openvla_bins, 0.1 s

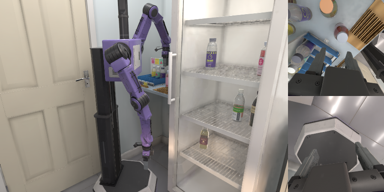R 23 489 1341, 2 95 30, -18 30 -94, 94. L 196 -282 1657, 2 95 30, -40 28 -87, 50. Base. Camera 1341, -2 -95 -30

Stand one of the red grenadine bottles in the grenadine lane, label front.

128 128 128 128 128 128 255 132 133 125 129 134 130 137 128 128 128
